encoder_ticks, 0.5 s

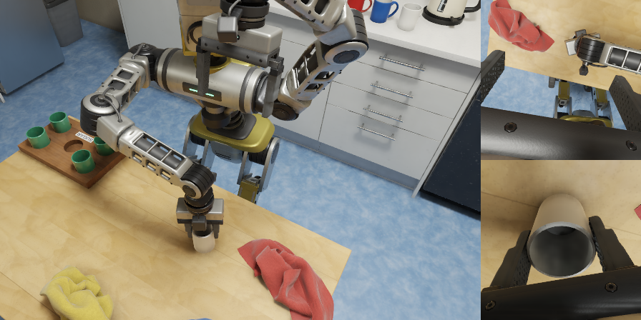R joints 98 -10 -104 77 -78 77 -117, 381 128 857, 0 0 -100, -37 93 0, 57. L joints 161 27 -119 61 -45 115 -153, 383 220 1322, 21 -2 -98, -9 -100 0, 110. Torso joints 337. Base. Camera 832 422 1691, -64 -27 -72, -40 92 1
3168,1932,862,2926,1160,2921,717,57,3875,2356,693,2747,1539,3362,306,110,337,0,0,2048

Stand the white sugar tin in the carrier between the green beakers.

3199,1943,890,2935,1182,2951,714,52,3875,2356,693,2747,1539,3362,306,110,337,0,0,2048
